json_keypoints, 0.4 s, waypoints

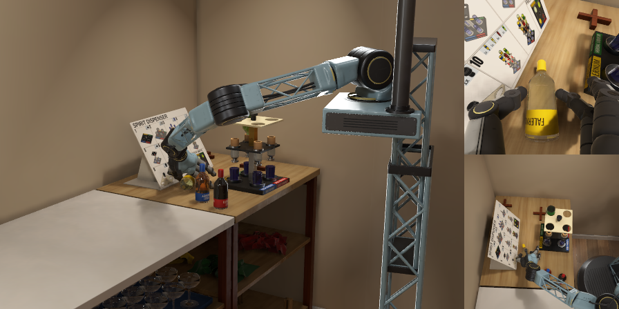R 793 -223 36, 5 -71 -71, -100 -8 1, 55, tips 0 -40 176, 30 95 177, 0 38 178, -30 98 175. Base. Camera -183 2366 827, 28 -93 -24, -96 -29 1
{"arm": {"points": [786.8, -138.6, 120.5, 830.2, -220.4, 35.5, 755.6, -226.2, 36.0], "thumb": [0.0, -40.4, 175.7], "index": [30.3, 94.8, 176.5], "middle": [0.0, 37.7, 177.7], "ring": [-30.3, 97.9, 174.7]}, "base": [0.0, 0.0, 0.000]}

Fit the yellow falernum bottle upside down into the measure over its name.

{"arm": {"points": [780.3, -90.9, 119.1, 831.5, -172.2, 35.5, 746.4, -180.3, 34.9], "thumb": [0.0, -45.5, 175.7], "index": [30.3, 118.7, 161.8], "middle": [0.0, 43.6, 177.8], "ring": [-30.3, 124.6, 157.2]}, "base": [-0.1, 0.0, 0.000]}
